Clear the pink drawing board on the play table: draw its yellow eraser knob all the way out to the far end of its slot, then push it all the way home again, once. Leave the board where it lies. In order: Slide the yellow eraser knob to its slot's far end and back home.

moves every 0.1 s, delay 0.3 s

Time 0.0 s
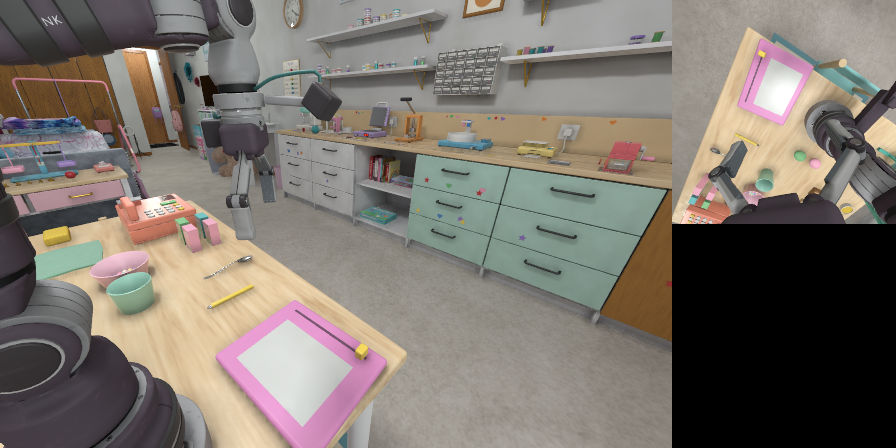C525 R478530320504600500502500400092e442494289

hold
R501501501
R503505505501503501500
R507512512502506502500
R511521519502511503500
R516532526502516503500
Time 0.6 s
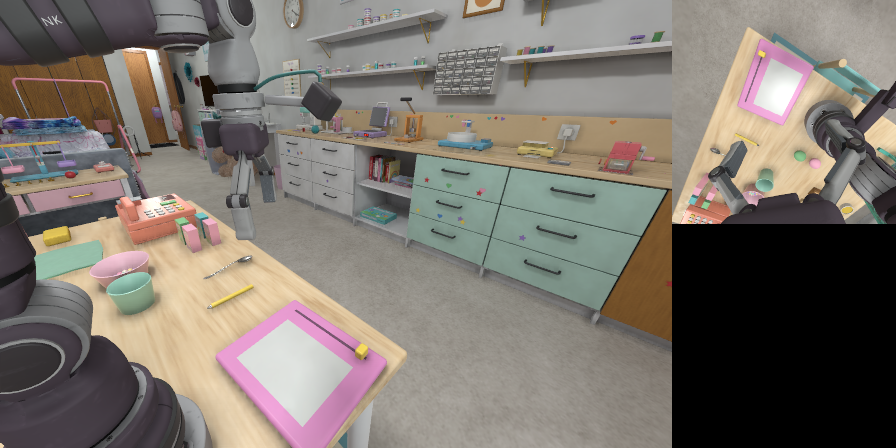C525 R478531320504600500502500400092e442494289

R521543530500521502500
R525553530497525498500
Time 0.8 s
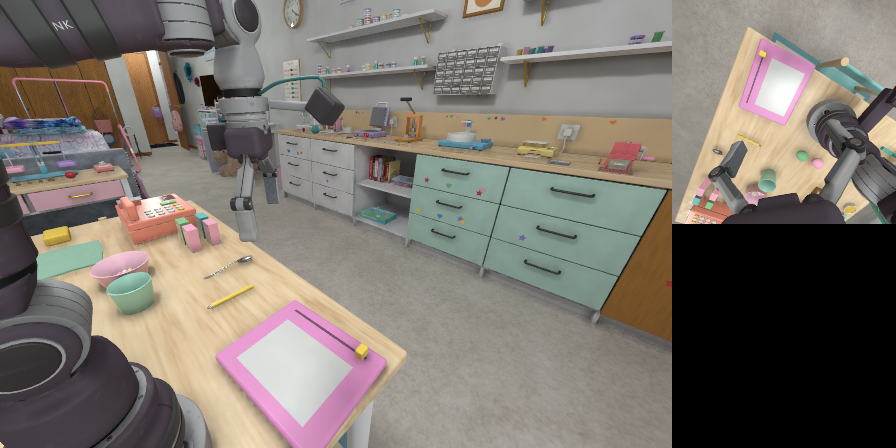C525 R479532321503600501500501400092e443494289

R527561526494527494500
R529566518490527488500
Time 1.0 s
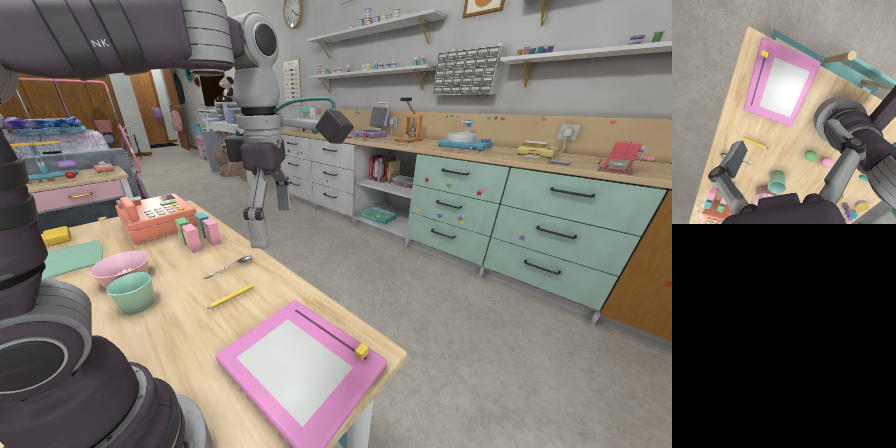C525 R480535324502600502494502400092e446494292

R530567509487524482500
R530563500484520476500
